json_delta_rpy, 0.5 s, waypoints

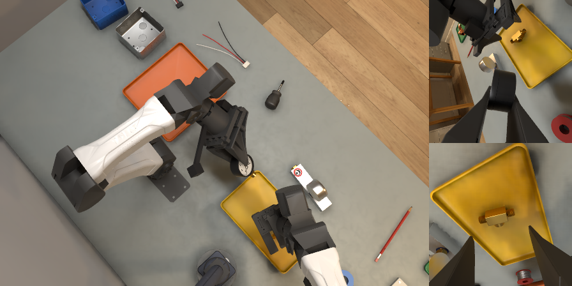R 182 -49 867, 5 26 -96, -97 25 1, 75. L 201 143 990, 23 -74 -63, -42 50 -75, 27. Camera 40 53 1970, 15 16 -98, 74 -68 0

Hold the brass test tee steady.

{"right": {"position": {"x": 1.0, "y": 0.8, "z": -10.9}, "rotation": {"roll": -0.4, "pitch": 0.0, "yaw": 0.7}}, "left": {"grip": 0.22}}
